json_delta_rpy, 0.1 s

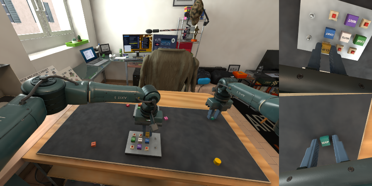R 612 -400 27, 0 0 -100, 12 -99 0, 30. L 465 -23 55, 0 0 -100, 6 100 0, 18. Base. Camera 119 3 490, 84 3 -53, 3 -100 0

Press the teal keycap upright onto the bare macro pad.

{"right": {"position": {"x": 0.1, "y": -0.1, "z": -0.9}, "rotation": {"roll": 0.0, "pitch": 0.0, "yaw": -0.2}, "grip": 0.00}, "left": {"position": {"x": -0.2, "y": 0.0, "z": -2.1}, "grip": 0.00}}
